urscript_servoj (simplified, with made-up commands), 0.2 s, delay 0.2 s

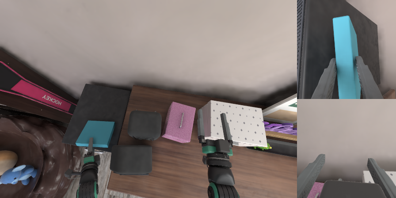R joints 5 -22 142 0 -38 7, 376 -232 1025, 99 -9 -14, -10 -99 -11, 80. L joints 17 -32 112 -14 -28 -89, 266 308 771, 73 34 -60, 64 -1 77, 34. Torso joints 267. Base. Camera 256 2 1478, 36 1 -93, 3 -100 0
right: servoj([0.0847, -0.3870, 2.4837, -0.0049, -0.6659, 0.1147])
right: rq_move(0)
left: servoj([0.2921, -0.5607, 1.9598, -0.2433, -0.4841, -1.5519])
left: rq_move(148)
set_torso([0.267])
set_base([0.000, 0.000, 0.0000])

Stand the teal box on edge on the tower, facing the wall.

right: servoj([0.0841, -0.3865, 2.4833, -0.0062, -0.6662, 0.1159])
left: servoj([0.2742, -0.4347, 1.9971, -0.2099, -0.6336, -1.5832])
left: rq_move(178)
set_base([0.000, 0.000, -0.0002])
